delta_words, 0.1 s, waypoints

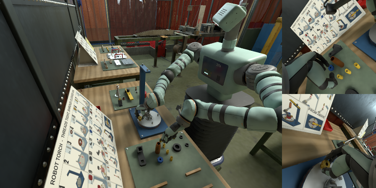R 4 565 599, 1 100 0, -76 1 65, 16, tips 11 25 104, 21 54 105, 6 53 104. L 143 539 410, 0 100 0, 87 0 49, 12, tips 14 -22 90, 14 -56 91, 5 -37 62. Base. Camera 624, 1 55 84, 100 -1 0

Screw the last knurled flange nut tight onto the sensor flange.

R up 1 cw 5 close 14t505528488i496483494m498486493 L right 0 open 1t500500500i500500500m500501500 B500500500
